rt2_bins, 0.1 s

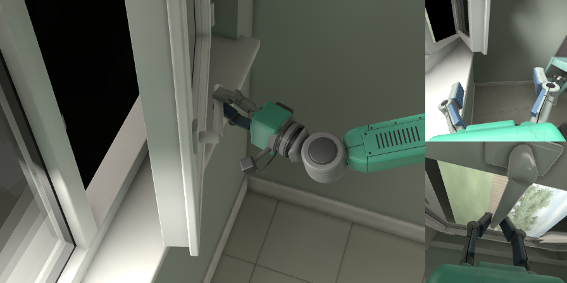R 701 -193 1413, 99 15 -2, 2 0 100, 18. L 548 191 1075, 21 -97 -9, -91 -23 34, 116. Camera 156 350 2355, 42 -40 -81, -71 -71 -1

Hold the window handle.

0 121 118 128 128 128 133 255 128 128 128 128 128 128 0
